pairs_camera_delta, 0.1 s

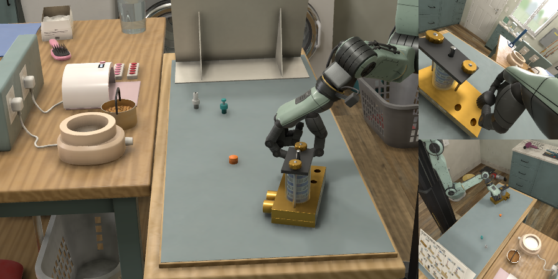R 195 42 1565, 4 90 43, -99 -1 13, 16, tips 22 31 130, 23 81 131, 8 53 85, -14 50 75. Base. Camera 808, -3 -90 -44

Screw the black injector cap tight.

position x=-2 y=+1 z=-1 rotation rx=+0.0 ry=+0.1 rz=+0.0 grip=+5 thumb thumb_x=+1 thumb_y=-4 thumb_z=-1 index index_x=+0 index_y=+4 index_z=+0 middle middle_x=+0 middle_y=+0 middle_z=+0 ring ring_x=+0 ring_y=+0 ring_z=-1 | base forward=+0 left=+0 turn_left=+0.0
